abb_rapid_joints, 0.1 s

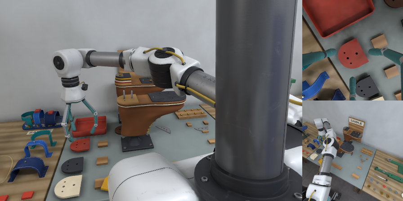R joints 112 -9 -106 38 -69 88 20, 675 165 69, 0 0 -100, -91 -42 0, 82, tips 0 -48 199, 41 24 199, -41 24 199. Torso joints 212. Base. Camera -55 122 485, 87 -32 -38, -34 -94 0
MoveAbsJ [111.9,-9.1,-106.5,37.8,-69.1,88.1,19.9], vmax, fine, tool0;
g_MoveTo 82.4;
Set_thumb [0.0,-48.0,199.2];
Set_index [41.0,23.9,199.4];
Set_middle [-41.1,23.5,199.5];
Set_torso [211.7];
Set_base [0.0,0.0,0.0];

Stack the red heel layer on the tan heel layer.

MoveAbsJ [110.7,-10.3,-106.9,37.2,-69.6,86.7,20.8], vmax, fine, tool0;
g_MoveTo 82.6;
Set_thumb [0.0,-48.2,199.2];
Set_index [41.0,23.6,199.5];
Set_base [0.0,0.2,0.0];
